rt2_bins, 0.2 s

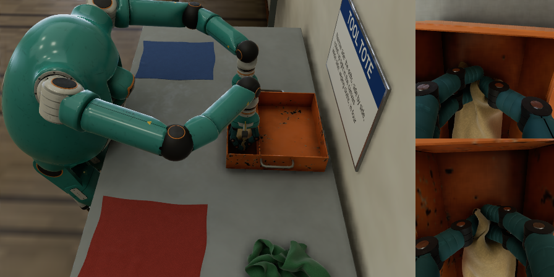R 557 -103 40, -1 -1 -100, -100 -1 1, 0, tips 0 -10 145, 12 4 147, -12 7 145. L 562 86 43, 0 -1 -100, 100 0 0, 0, tips 0 1 144, 12 -9 146, -12 -12 146. Base. Camera 479 -1046 1022, -3 70 -71, 100 4 0

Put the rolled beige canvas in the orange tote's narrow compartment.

0 128 128 128 128 128 128 225 128 111 135 128 145 133 128 142 132 128 128 128 128 128 128 227 128 149 135 128 114 132 128 116 132 128 128 128
